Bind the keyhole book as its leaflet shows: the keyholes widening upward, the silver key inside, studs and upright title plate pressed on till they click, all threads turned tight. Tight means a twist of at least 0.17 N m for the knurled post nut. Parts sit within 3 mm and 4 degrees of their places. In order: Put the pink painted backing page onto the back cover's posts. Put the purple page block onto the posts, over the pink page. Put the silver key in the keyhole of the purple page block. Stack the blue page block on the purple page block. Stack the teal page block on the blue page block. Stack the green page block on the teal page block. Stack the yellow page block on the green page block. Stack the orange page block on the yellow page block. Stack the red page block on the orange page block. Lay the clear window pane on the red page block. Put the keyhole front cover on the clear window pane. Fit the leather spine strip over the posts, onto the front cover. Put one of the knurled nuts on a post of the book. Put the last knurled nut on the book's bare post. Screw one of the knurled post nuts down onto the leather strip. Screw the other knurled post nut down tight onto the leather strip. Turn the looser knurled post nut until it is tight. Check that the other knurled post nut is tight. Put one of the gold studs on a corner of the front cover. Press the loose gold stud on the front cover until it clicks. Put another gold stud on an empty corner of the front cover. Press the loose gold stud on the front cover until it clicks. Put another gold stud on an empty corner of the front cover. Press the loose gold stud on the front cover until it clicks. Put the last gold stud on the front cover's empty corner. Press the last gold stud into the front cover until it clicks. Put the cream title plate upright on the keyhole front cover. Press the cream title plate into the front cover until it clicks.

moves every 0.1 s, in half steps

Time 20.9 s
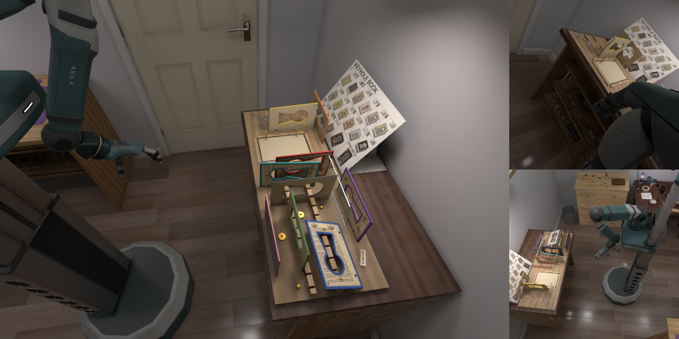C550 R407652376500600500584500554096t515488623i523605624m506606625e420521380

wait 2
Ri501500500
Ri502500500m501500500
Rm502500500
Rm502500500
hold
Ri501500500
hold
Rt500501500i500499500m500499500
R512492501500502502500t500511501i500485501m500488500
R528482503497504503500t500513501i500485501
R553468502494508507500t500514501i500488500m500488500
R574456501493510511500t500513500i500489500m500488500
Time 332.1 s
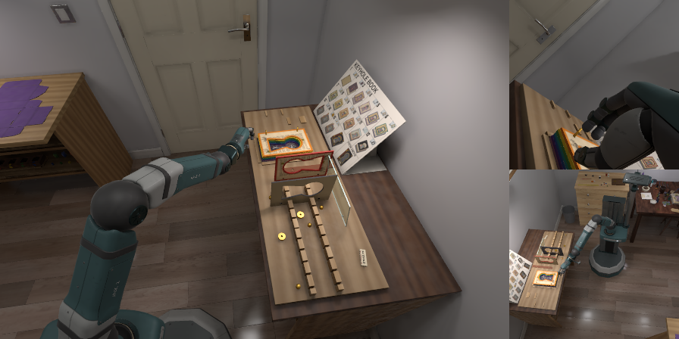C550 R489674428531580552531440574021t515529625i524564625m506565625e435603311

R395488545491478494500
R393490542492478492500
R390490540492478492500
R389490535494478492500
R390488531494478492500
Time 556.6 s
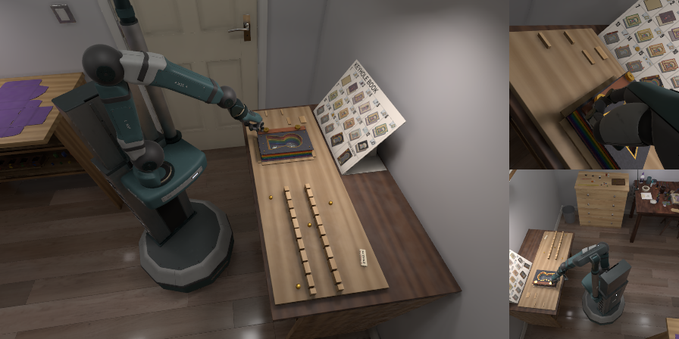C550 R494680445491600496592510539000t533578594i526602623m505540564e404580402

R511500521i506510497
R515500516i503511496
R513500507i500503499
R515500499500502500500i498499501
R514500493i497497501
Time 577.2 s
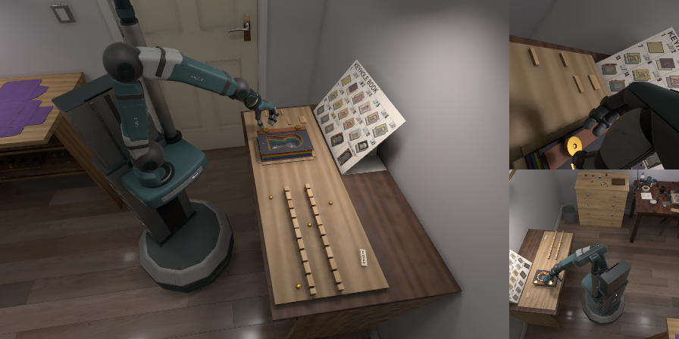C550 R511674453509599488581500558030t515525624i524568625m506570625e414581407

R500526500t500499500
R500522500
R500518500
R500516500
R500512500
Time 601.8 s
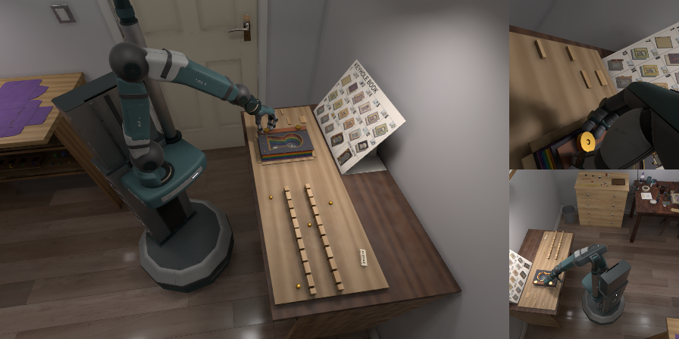C550 R511681453508599488581501558026t515524625i524564626m506566625e417582408

Rt500507500i500494500m500495500
Rt500508500i500494500m500495500
Rt500508499i500499499m500499499
Rt501508497i499496498m500497498
Rt502516495i498492497m500493497
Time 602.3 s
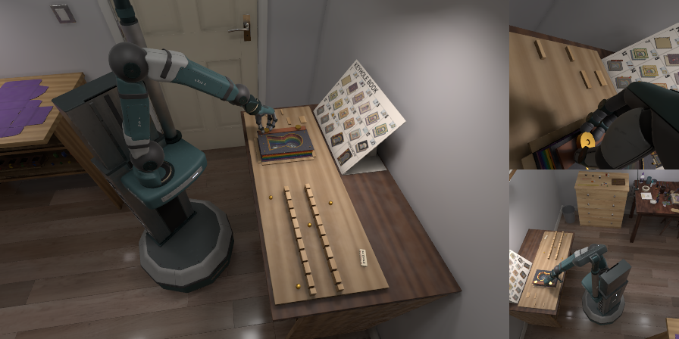C550 R511681453508599488581500558018t514529625i524560626m506562625e417582408

Rt503522492i498488496m500489495
R500504500502504500500t503523493i498488496
R500504498505510503500
R502504499509514506500m499490496
R502504499511516507500
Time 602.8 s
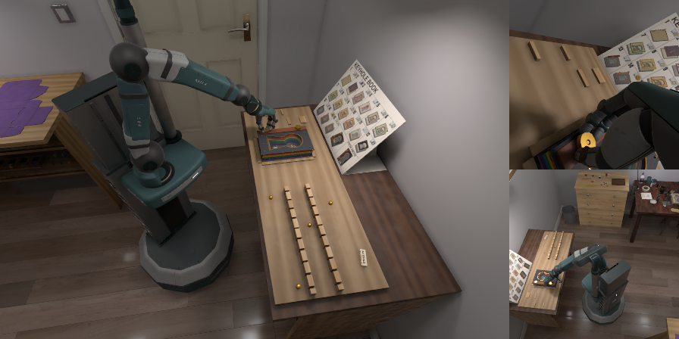C550 R511681453505600492585500552015t514530625i525558625m507562625e417582408

R500504498511518505500
R501504496511518505500
R501504496511516505500
R501504496511516505500t506522493
R501504496511516505500
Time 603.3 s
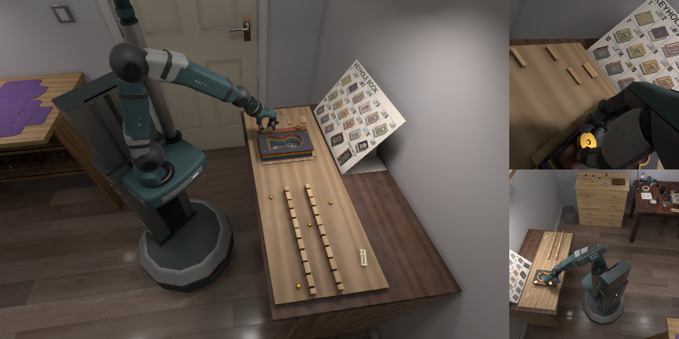C550 R511681453500600501592500538015t512530624i525558625m507562625e417582408

R501504496511518505500
R501504496511518505500
R501504496511516505500t507522492
R501504496512516503500
R501504496512518503500
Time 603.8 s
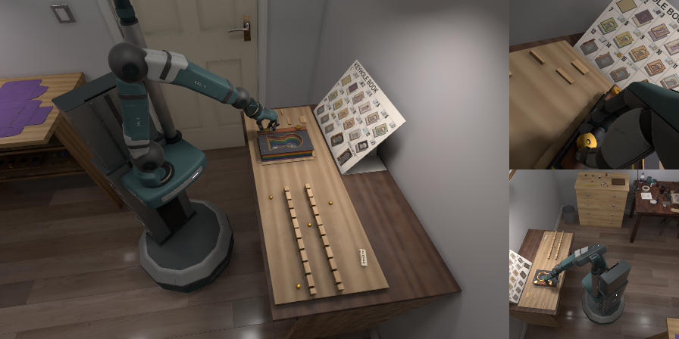C550 R511681453498599512597500524015t513530624i525558625m506561624e417582408

R499504496514518503500
R499504496514518503500t507523493
R499504498510514502500
hold
hold
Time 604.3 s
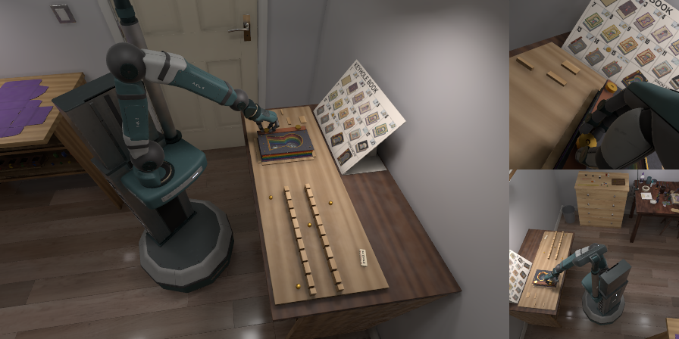C550 R511681453498598519599499514015t514530625i525558625m507561624e416582407

R500504500
hold
Rt508523492i497489496
hold
Rt504512497i498494498m499495499
Rt499500500i500500499m500499500
Rt499498500i500502500m500502500
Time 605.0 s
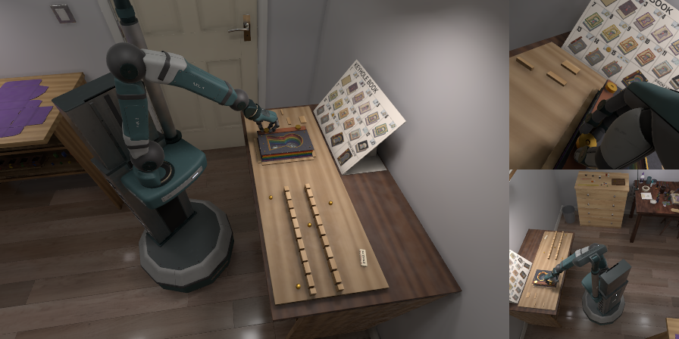C550 R511681453498598519599499514016t514529625i525559625m506561624e416582407

Rt499496500i500504500m500505500
Rt500493500i501511500m500509501
Rt501493500i499511500m500511501
Ri499507500m500510502
Rt501496500i499501500m500509502
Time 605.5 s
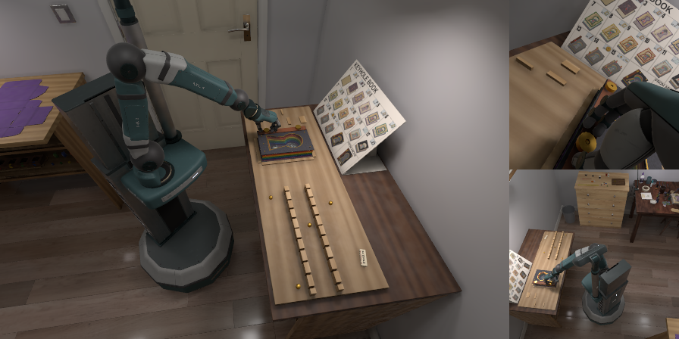C550 R511681453498598519599500513033t515522625i525571625m506570624e416582407

R500504502498496500500i499499500
R500504502492490500500t500501500m500507502
R499504504490486500500t500503500m500502502
R501504504488484499500t500508499i500497500m500500501
R499504504488484499500t501514497i499494498m500495499
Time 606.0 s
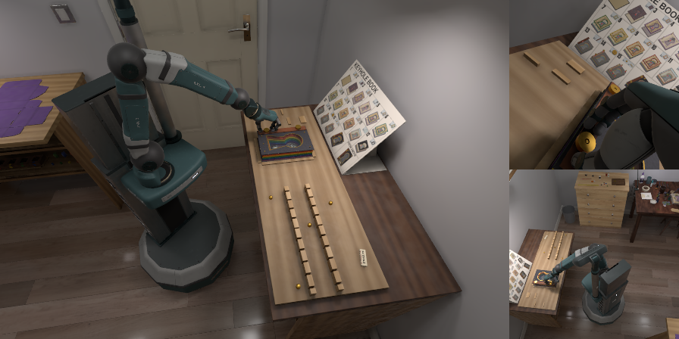C550 R511681453498599513597499522032t515524624i524569625m506571625e417582408

R499504506488484497500t500499500i500501500m500499501
R499502506488482497500m500499501
R499502504488482497500
R499502504488484497500m501502501
R497502503491484496500m501502501
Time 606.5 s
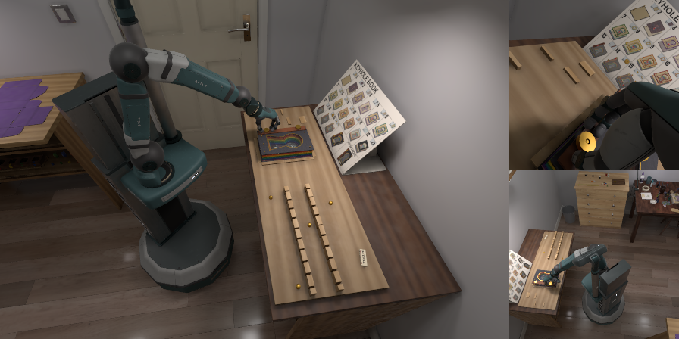C550 R511681453499600503593500536030t516525624i524570625m506569625e417582408

R497502503491484496500
R497502503489482495500m500501501
R499502504489482495500
R498504501489484493500t498498501m499500500
R498504501491484494500
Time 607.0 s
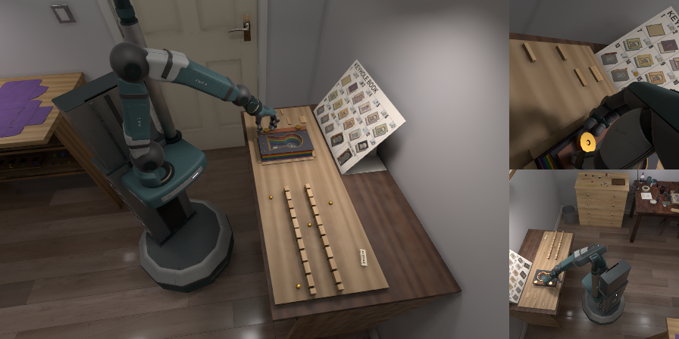C550 R511681453504600493586500551031t516524624i524570625m507570626e417582408

R498504501491484494500
R498504501493486496500t497498500
R499504498
R500504498499498498500
R500504500
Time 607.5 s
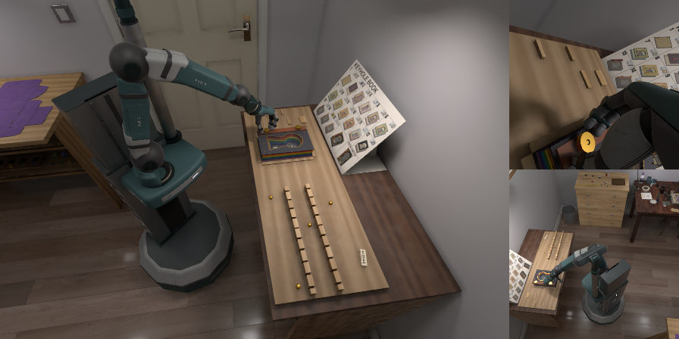C550 R511681453508599488581500558032t515523625i524570625m506570626e417582408

R500504500500500500500t500505500i500495500m500494500
R500504500
Rt501506500i500495500m500494500
Rt501507500i500495500m500494500
Ri500495500m500494500
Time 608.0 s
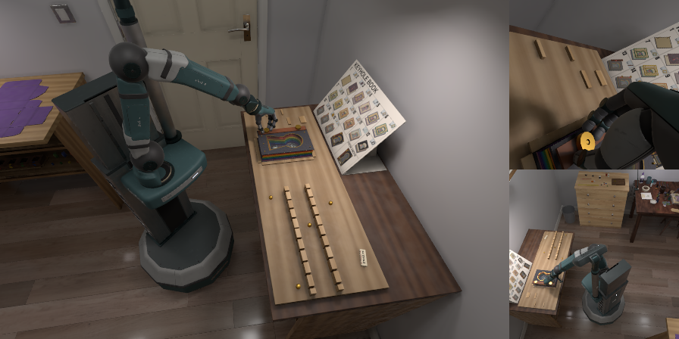C550 R511681453508599488581500558022t514526625i524564626m506563626e417582408

Rt501507500i500494500m500494500
Rt501504499i500499500m500498499
Rt502512496i499496498m500495497
Rt502520494i499493497m500492496
Rt503525492i498490496m500489495
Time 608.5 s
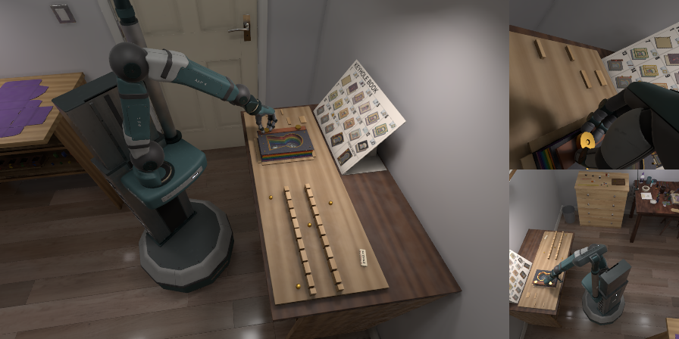C550 R511681453508599488581500558017t514529625i524561625m506560626e417582408

R500504500502504500500
R500504500505510503500
R500504500509514504500
R500504498511516505500t505523493m499489495
R500504498511518507500
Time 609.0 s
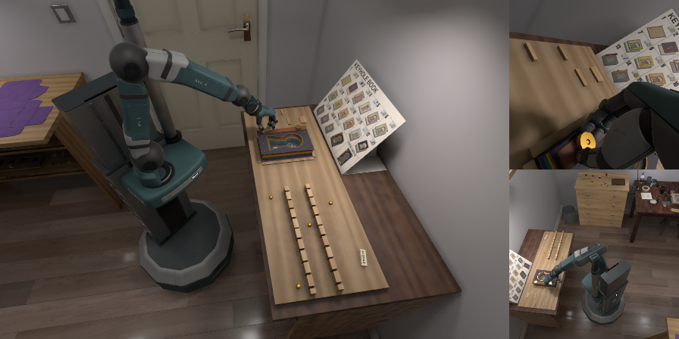C550 R511681453504600494587500549016t512530624i523560625m507560626e417582408

R500504498511518507500
R500504498511516505500
R500504498511516505500
R500504498511518505500t508522493
R500504498511518505500
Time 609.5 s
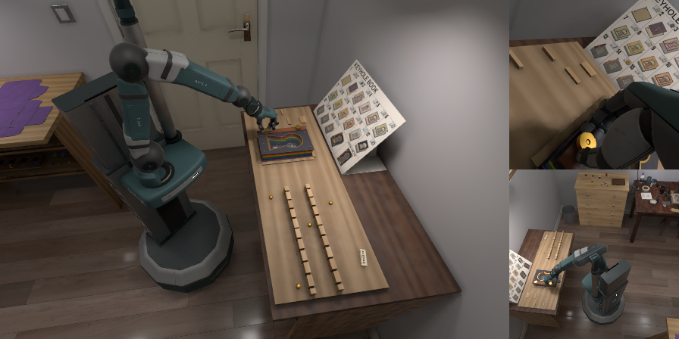C550 R511681453499600503593500535016t512530625i523560625m506560625e417582408

R500504498512518503500
R500504498512518503500
R499504498512518503500
R499504498512518503500
R499504498512518503500
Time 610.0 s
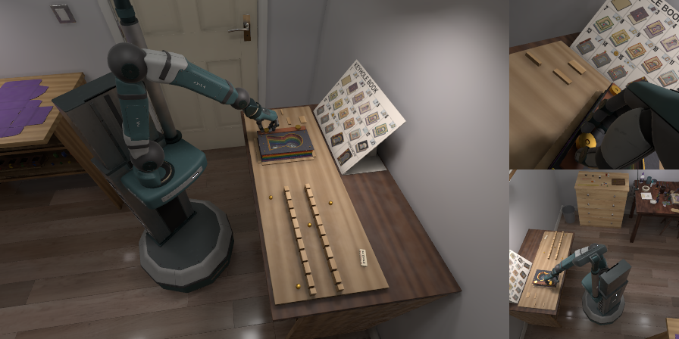C550 R511681453498599514598499521016t514529625i523560625m506560625e417582408

R499504498512518503500
R499504498510514502500
hold
hold
hold
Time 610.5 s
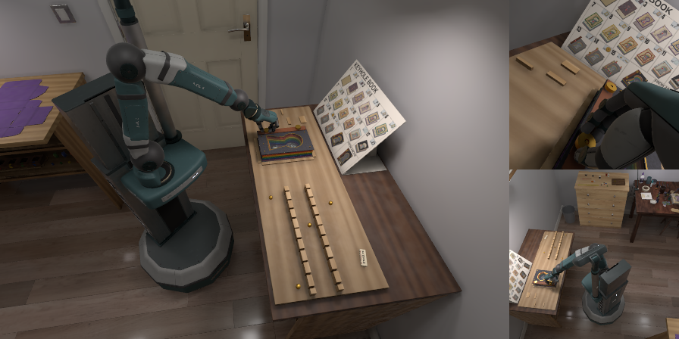C550 R511681453498598519599499514016t514529625i523561625m506559624e416582407

Rt503512497i499495499m500495499
Rt499500500i500499500m500499500
Rt500498500i500502500m500502500
Rt500496500i500504500m500504500
Rt500494499i500508499m500510500
R500504502t501494500i500507500m500511501
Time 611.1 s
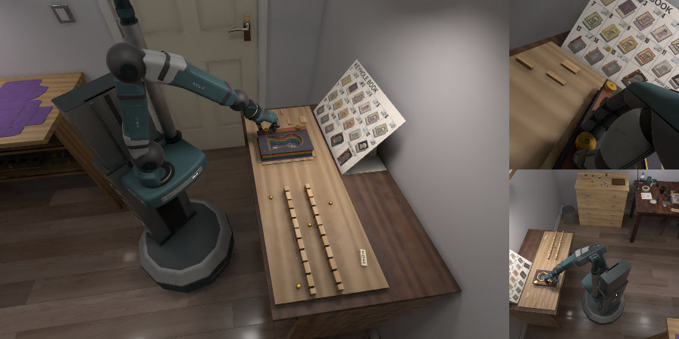C550 R511681453498598519599499513026t514525624i523567625m506565624e416582407

Rm500510501
Rt501497500m500508502
R500504502498496501500
R500504502492490500500
R499504504490486498500t500501500m500505502
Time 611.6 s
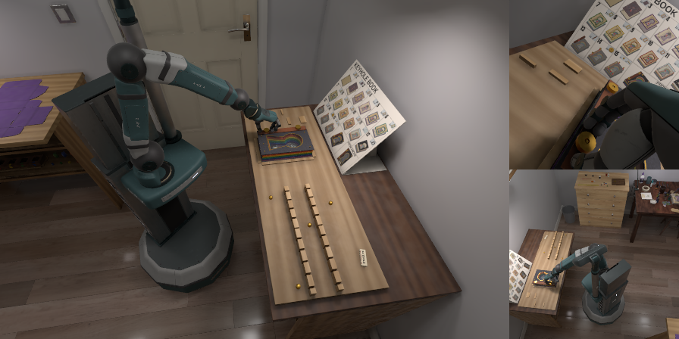C550 R511681453498599516598500518034t515521624i523570625m506570624e416582407

R499504504488484497500t500502500m500505503
R499502504488484499500i500499500m500504502
R501504506488484499500t500509498i500496499m500498500
R501504506488484497500t501515496i499493498m500494498
R499502506488484497500t500499500i500501500m500500501
